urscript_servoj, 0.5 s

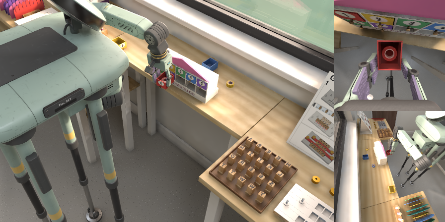R joints -69 113 50 143 55 93 86, 475 -55 988, 18 4 -98, 18 -98 -1, 49. Torso joints 610. Base. Camera -265 -789 1862, 51 48 -71, 70 -71 2
servoj([-1.1969, 1.9792, 0.8735, 2.4990, 0.9660, 1.6274, 1.5070])
rq_move(151)
set_torso([0.610])
set_base([0.000, 0.000, 0.0000])

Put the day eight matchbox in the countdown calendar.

servoj([-1.0187, 1.9453, 0.9648, 2.5432, 1.1523, 1.6370, 1.3241])
rq_move(159)
